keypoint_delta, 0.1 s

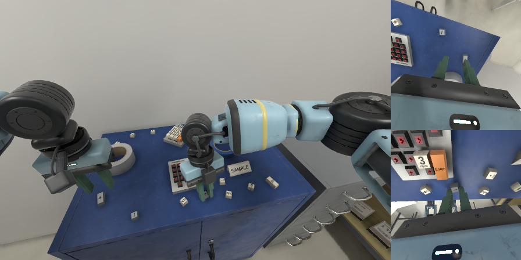R 31 413 219, 13 96 -26, 90 0 44, 17. L -229 317 191, 1 100 1, -97 1 -26, 35. Base. Camera 436, 0 62 79, 100 0 0

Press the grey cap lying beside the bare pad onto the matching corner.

R500480501504500502496500498 L514501498518502514500498500 B500500500
